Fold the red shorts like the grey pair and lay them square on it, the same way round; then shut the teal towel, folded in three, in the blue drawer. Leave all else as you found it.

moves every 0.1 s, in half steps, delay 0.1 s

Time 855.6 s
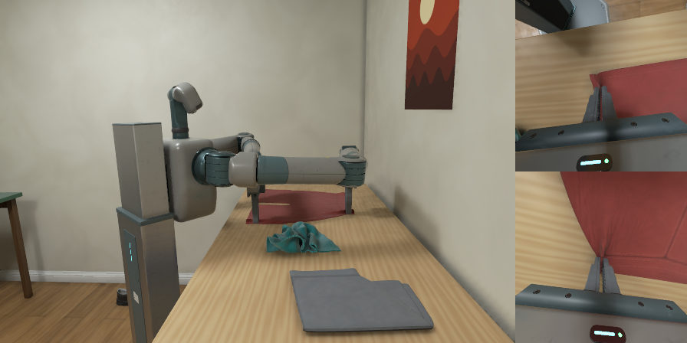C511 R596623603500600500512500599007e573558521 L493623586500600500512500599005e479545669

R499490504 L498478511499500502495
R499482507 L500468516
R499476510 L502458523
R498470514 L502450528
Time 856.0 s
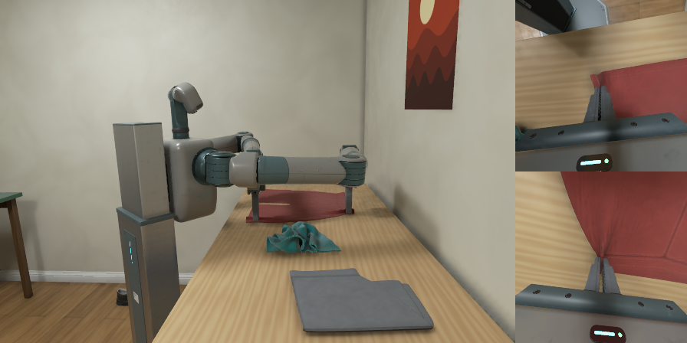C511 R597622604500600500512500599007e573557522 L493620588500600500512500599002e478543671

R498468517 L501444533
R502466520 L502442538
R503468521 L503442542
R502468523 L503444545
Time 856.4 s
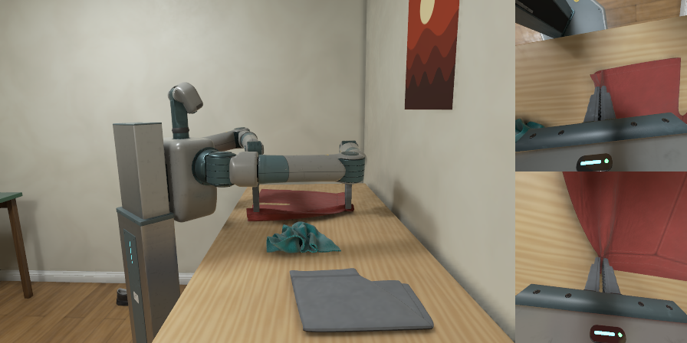C511 R597617607500600500512500599007e574555525 L494611593500600500512500599002e474537675

R500468524 L504444548
R501468527 L504446548
R501470527 L504448551
R501470530 L504448554
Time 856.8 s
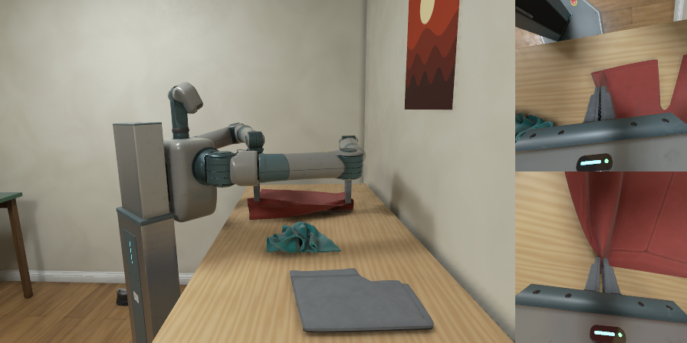C511 R598612611500600500512500599007e573552529 L495602601500600500512501599002e468532682

R501470530 L506450555
R502472531 L504450556
R501474533 L504452556
R502474531 L503452558
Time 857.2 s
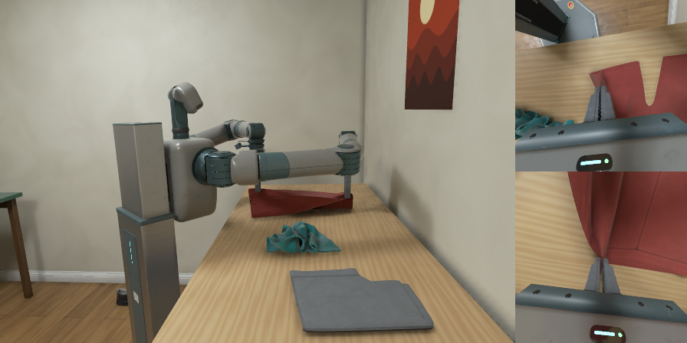C511 R598607616500600500512500599007e573550535 L496593610500600500512501599002e461528688

R501474533 L506454558
R501474530 L505454559
R501474530 L505456559
R502476531 L505456559
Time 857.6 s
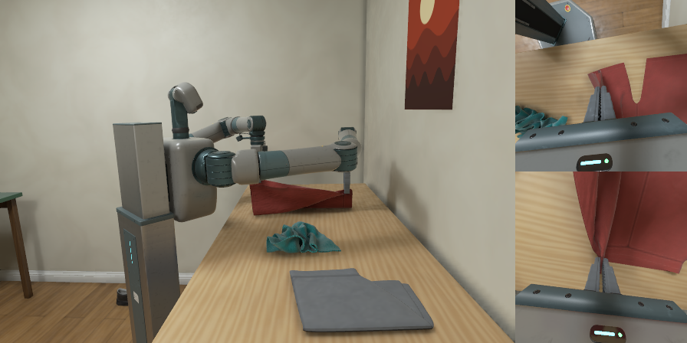C511 R599603621500600500512500599007e572548541 L497586620499600499512501599002e454525693

R501476533 L505458559
R503476534 L506460561
R501476533 L506460561
R501478533 L505460562
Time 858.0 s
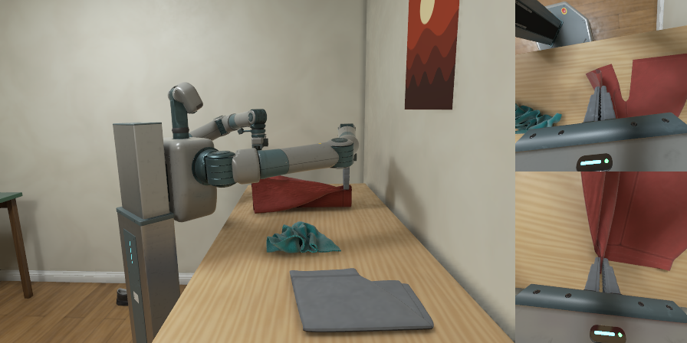C511 R600600627500600500512500599007e570545548 L499579631499600499512501599002e448523697

R501480533 L505462562
R503480534 L506464563
R503480534 L506466561e469490515
R502482531 L504468556e467478511
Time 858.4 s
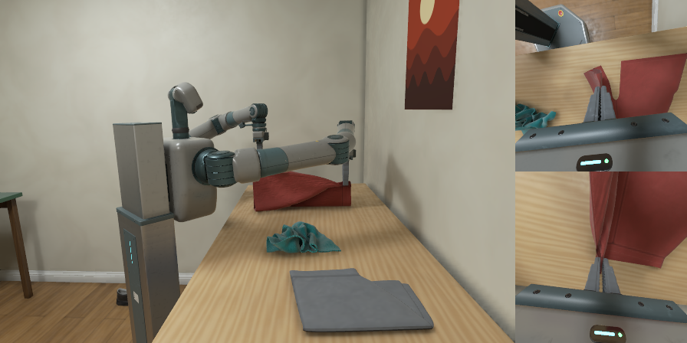C511 R600596632500600500512500599007e568543555 L500572641499600499512501599002e442521701

R501484527 L504472551e467470508
R500486521 L503478542e474476506
R500490516 L501482533e482488506
R499494510 L502488523e493496502
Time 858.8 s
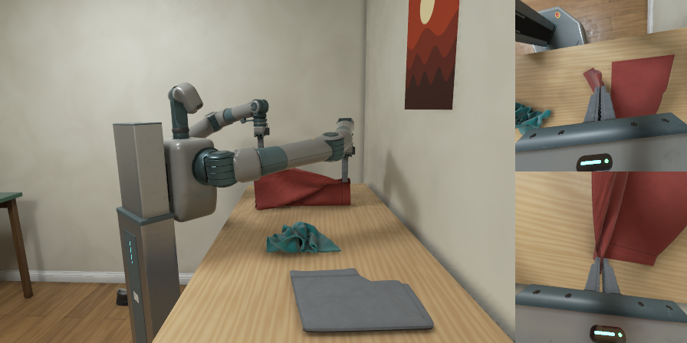C511 R601594637500600500512500599007e566541561 L501568651499600499512501599002e436517702

R499496507 L501492514
hold
hold
hold
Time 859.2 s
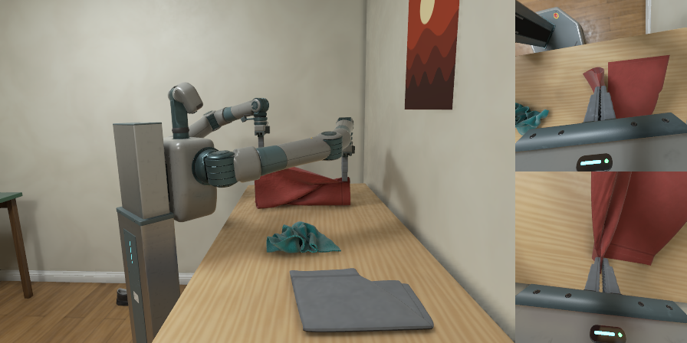C511 R601593639500600500512500599007e565540563 L502566654499600500512500599002e435516703

hold
hold
hold
hold
